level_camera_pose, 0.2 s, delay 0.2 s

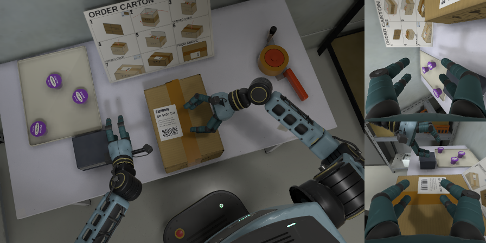R 35 1035 288, -84 51 -21, -25 0 97, 59, tips 18 -38 131, 19 37 131, -19 39 131, -19 -39 131. L -201 1054 257, -22 50 83, 13 86 -49, 59, tips 18 38 131, 19 -38 131, -19 -38 131, -19 38 131. Base. Camera 1250, 0 97 26, 100 0 0
R509759322416551479475500597059t500500500i500500500m500500500r500500500 L450764314478550583513586451059t500500500i500500500m500500500r500500500 B500500500

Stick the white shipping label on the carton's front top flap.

R535752329416550478475500597059r500501500 L450763314477550583513586451060m500499500
